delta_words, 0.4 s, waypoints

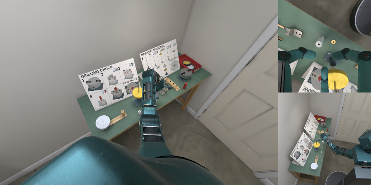R 115 676 516, 0 100 7, -84 4 -55, 42, tips 0 -31 138, 24 14 136, -24 14 136. Base. Head 46 52. Camera 825, 0 79 61, 100 0 0

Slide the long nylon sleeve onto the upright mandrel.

R right 19 down 33 away 16 tipnear 4 ccw 2 open 2t500502498i501501500m499501500 B500500500
